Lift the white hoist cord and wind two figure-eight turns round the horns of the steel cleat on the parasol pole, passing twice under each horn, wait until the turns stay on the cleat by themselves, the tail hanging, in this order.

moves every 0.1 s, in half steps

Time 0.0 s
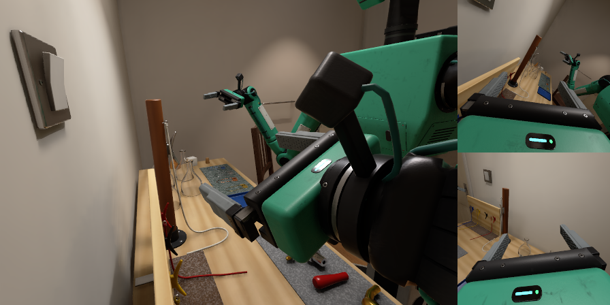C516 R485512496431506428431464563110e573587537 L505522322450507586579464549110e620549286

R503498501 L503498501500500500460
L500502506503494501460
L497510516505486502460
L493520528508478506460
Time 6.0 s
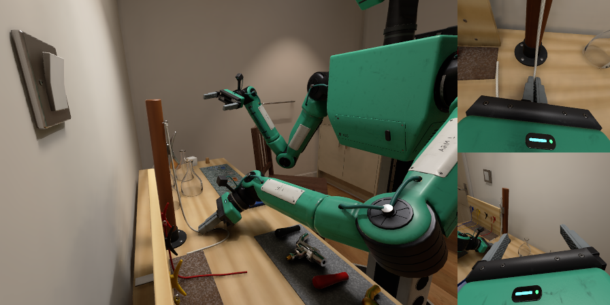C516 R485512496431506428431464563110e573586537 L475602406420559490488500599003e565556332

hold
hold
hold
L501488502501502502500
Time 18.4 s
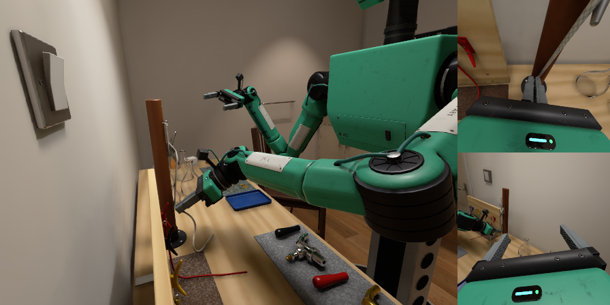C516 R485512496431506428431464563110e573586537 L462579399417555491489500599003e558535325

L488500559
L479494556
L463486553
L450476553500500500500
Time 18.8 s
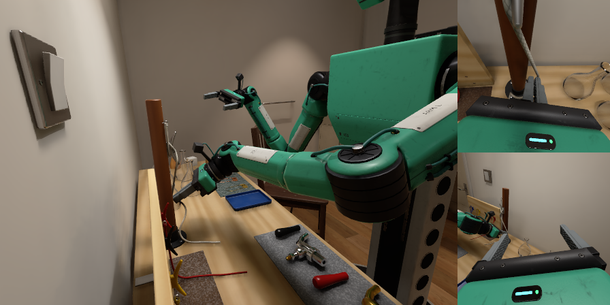C516 R485512496431506428431464563110e573586537 L456576411417554490488500599003e552535336

L457464561
L473454570500500500500
L487440574
L495428573499502503500
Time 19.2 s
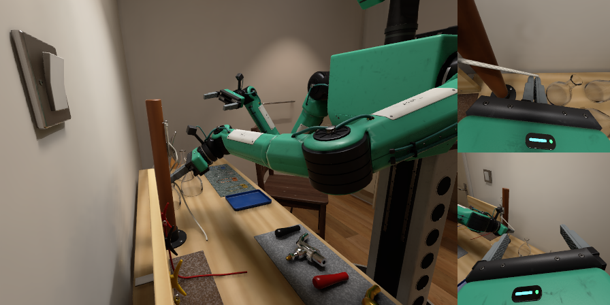C516 R485512496431506428431464563110e573586537 L452565424416553489487500599003e547530349

L500416570
L506410561501504504500
L520396535500500506500
L534396520500502506500
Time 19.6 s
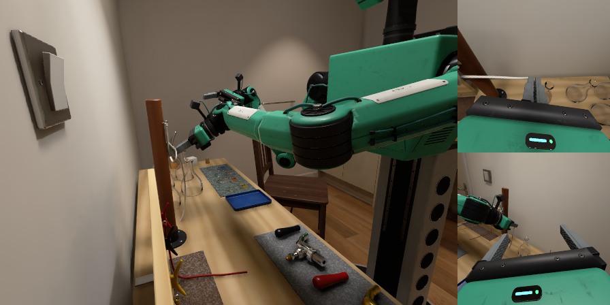C516 R484512497431506428431464563110e573586537 L454546435414550490488500599003e543522356

L527392499500502506500
L514394478499500504500
R502498499 L512396468499500504500
L519400464499500504500
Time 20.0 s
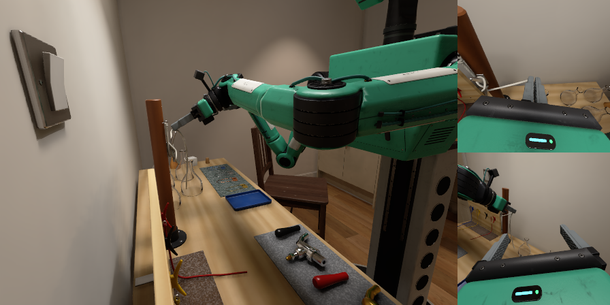C516 R484512497431506428431464563110e573586537 L457525430413548490489500599003e542511352

L535410461500500506500
R504498499 L551422457
L567448448499500503500
L574472439
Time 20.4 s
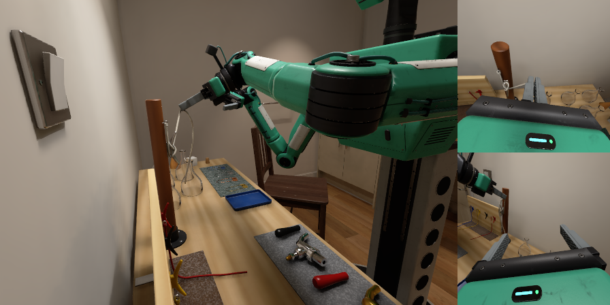C516 R485512497431506428431464563110e573586537 L468511421411545490489500599003e544504341

L575490428
L568500422
L549508416
L527512411
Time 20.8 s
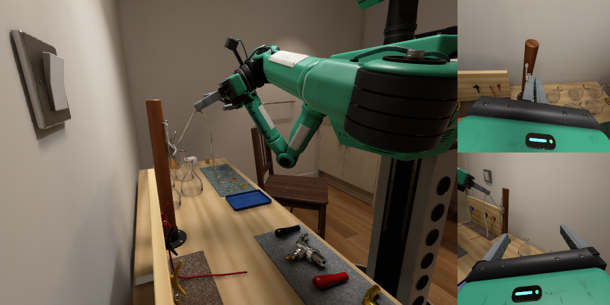C516 R485512496431506428431464563110e574586537 L480511404411545490489500599003e552505324

L500510413
L479506420
L462502439
L455498456
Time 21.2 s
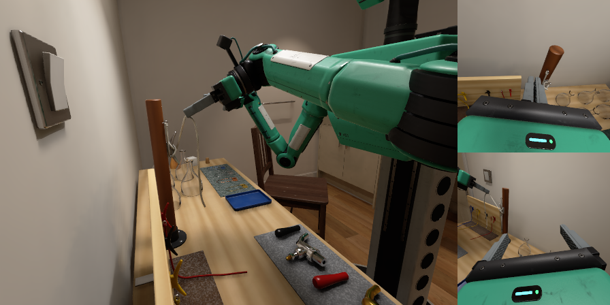C516 R485512496431506428431464563110e574586537 L474513390412546490489500599003e559507312

L457492481
L463488504
L470484525
L476484536
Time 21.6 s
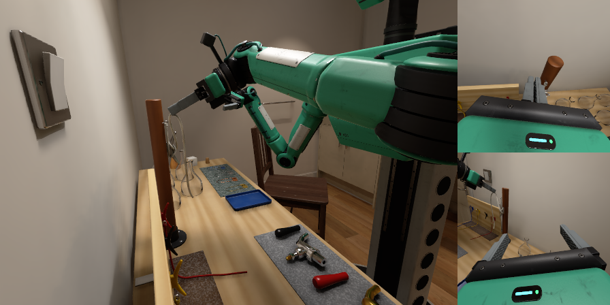C516 R484512496431506428431464563110e574586537 L466511391412545490489500599003e557506315

L479486543501500502500
L482490546
L487496549
L491500549
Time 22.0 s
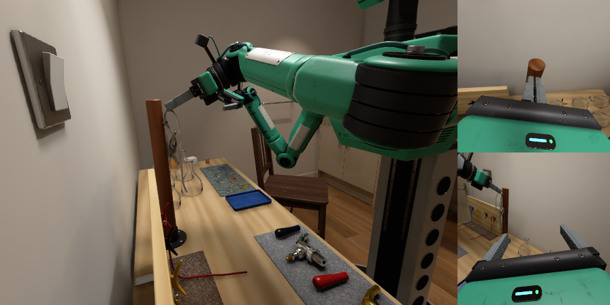C516 R484512497431506428431464563110e574586537 L462510402411545490489500599003e552504324

L489506548
L484512546
L484522546
L488528546499500498500
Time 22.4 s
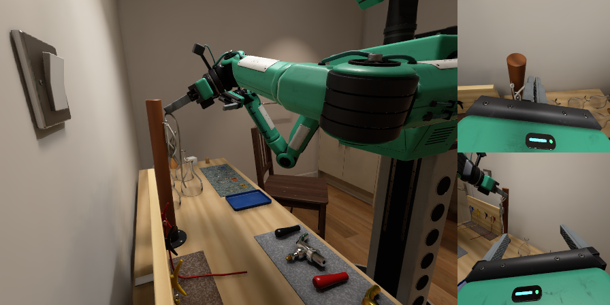C516 R484512497431507428431464563110e574586537 L458513412411545490489500599003e547505333

L492538545
L493550541501500497500
L494564532501500497500
L497570522501500497500
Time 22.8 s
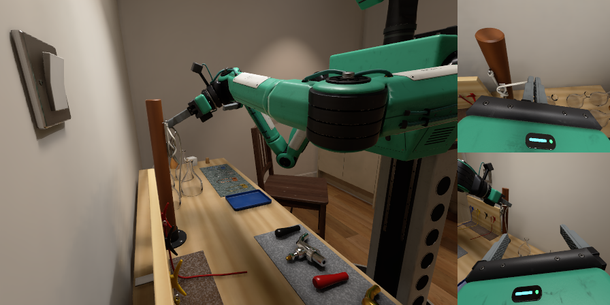C516 R485512497431507428431464563110e574586537 L456525420412547489488500599003e545510341

L503574503501500497500
L509570490501502496500
L517562482
L518554479501502497500
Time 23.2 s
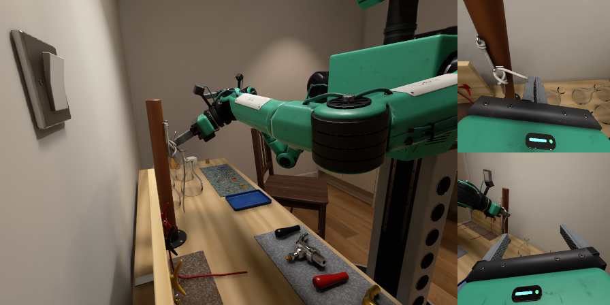C516 R485512497431506428431464563110e574586537 L458539418413549490489500599003e546517340

L511546471501500497500
L500538470
L498522482
L500508494
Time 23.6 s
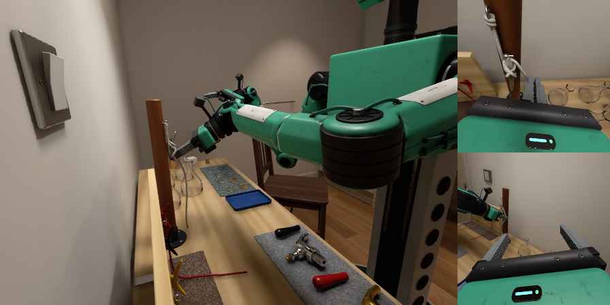C516 R485512496431507428431464563110e574586537 L458546413414550490489500599003e548522336

hold
hold
hold
hold
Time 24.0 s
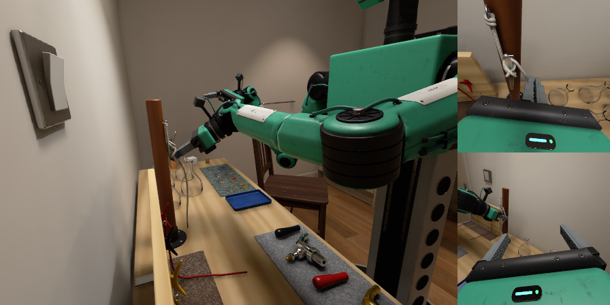C516 R485512496431506428431464563110e574586537 L458546413414550490489500599003e548522336

hold
L504500499500500500519
L507498502500500500523
L525492512
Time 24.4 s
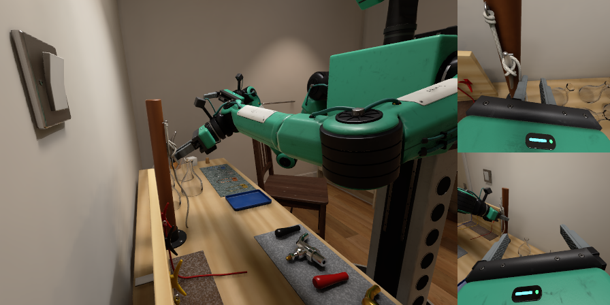C516 R484512497431507428431464563110e574586537 L459546414414550490489500599026e549522336

L548480524501500497500
L571470535
L585462539501500496540
L591454539501500496540
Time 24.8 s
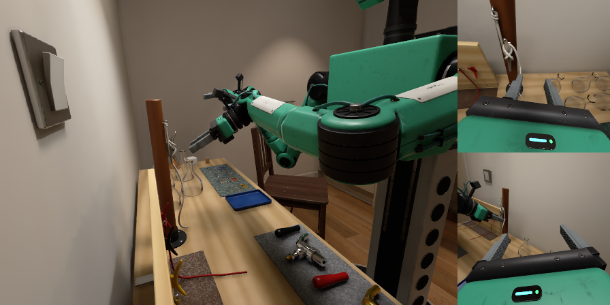C516 R485512497431506428431464563110e574586537 L474540421415552490489500599058e548520337

L588450535501500496540
L575456529501500496540
L558464522501498496523
L534478512
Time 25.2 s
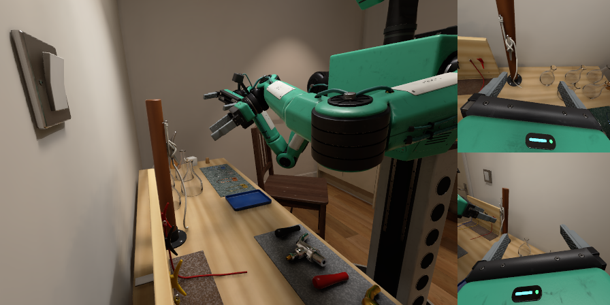C516 R485512496431506428431464563110e574586537 L488531426416554490488500599110e546517340

L514490504
hold
hold
hold
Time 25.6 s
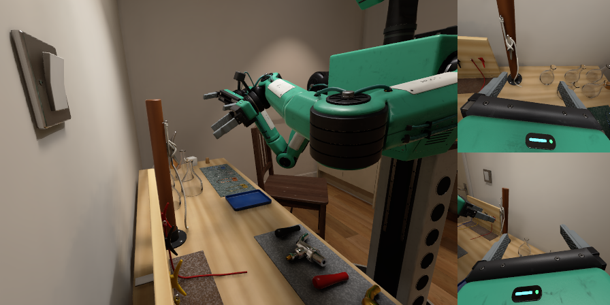C516 R484512496431506428431464563110e573586537 L488531426417554490488500599110e546516341

hold
hold
hold
hold
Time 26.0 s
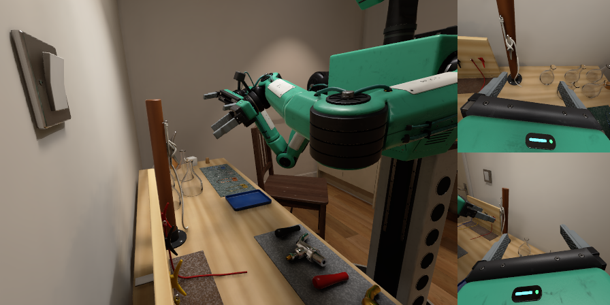C516 R485512497431506428431464563110e574586537 L488531426417554490488500599110e546516341

hold
hold
hold
hold
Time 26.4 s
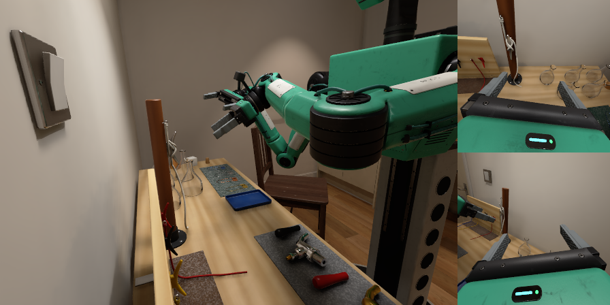C516 R485512497431506428431464563110e574586537 L488531426417554490488500599110e546516341

hold
hold
hold
hold
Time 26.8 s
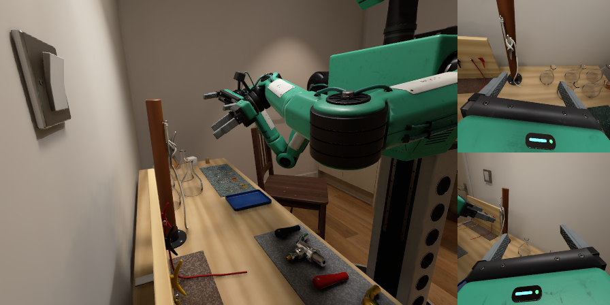C516 R485512497431506428431464563110e574586537 L488531426417554490488500599110e546516341

hold
hold
hold
hold
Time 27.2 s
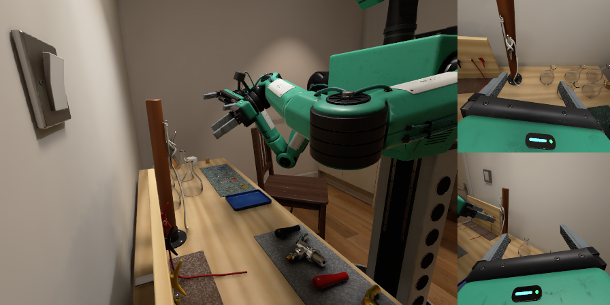C516 R485512497431506428431464563110e574586537 L488531426417554490488500599110e546516341

hold
hold
hold
hold
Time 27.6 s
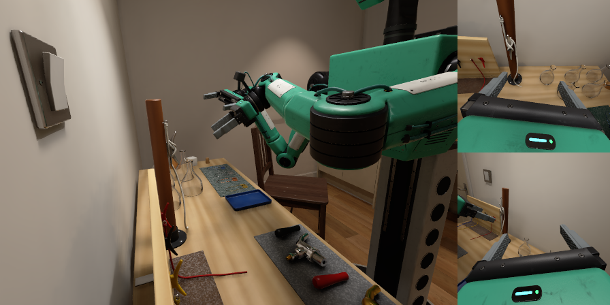C516 R485512497431506428431464563110e574586537 L488531426417554490488500599110e546516341

hold
hold
hold
hold
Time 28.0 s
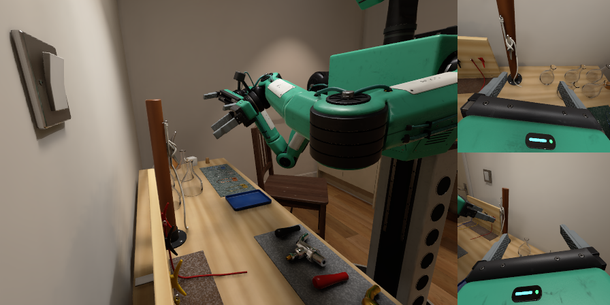C516 R485512497431506428431464563110e574586537 L488531426417554490488500599110e546516341

hold
hold
hold
hold
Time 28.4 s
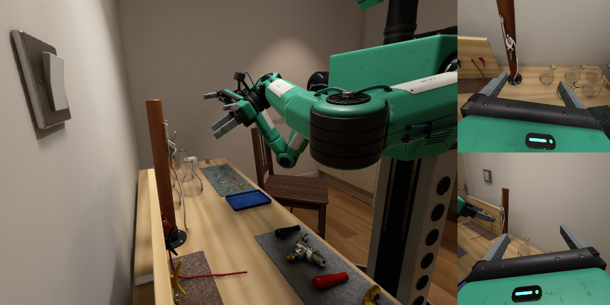C516 R485512497431506428431464563110e574586537 L488531426417554490488500599110e546516341

hold
hold
hold
hold
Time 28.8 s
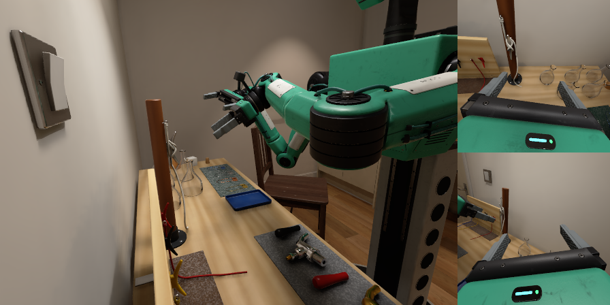C516 R485512497431506428431464563110e574586537 L488531426417554490488500599110e546516341

hold
hold
hold
hold
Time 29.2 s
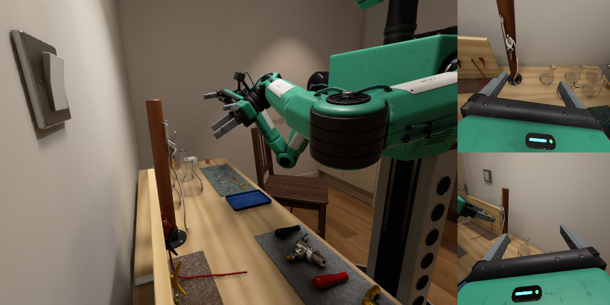C516 R485512497431506428431464563110e574586537 L488531426417554490488500599110e546516341

hold
hold
hold
hold
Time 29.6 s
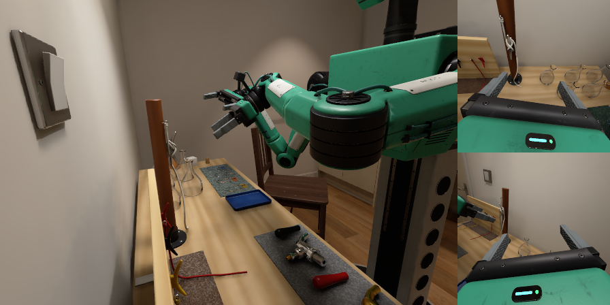C516 R485512497431506428431464563110e574586537 L488531426417554490488500599110e546516341

hold
hold
hold
hold
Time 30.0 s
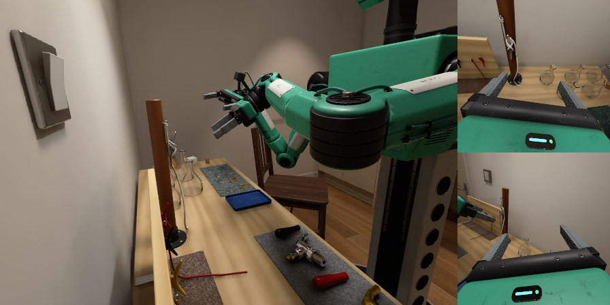C516 R485512497431506428431464563110e574586537 L488531426417554490488500599110e546516341

hold
hold
hold
hold
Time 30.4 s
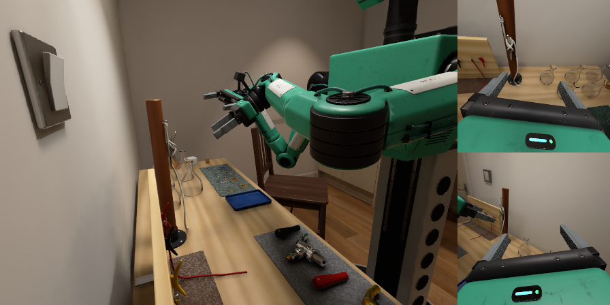C516 R485512497431506428431464563110e574586537 L488531426417554490488500599110e546516341

hold
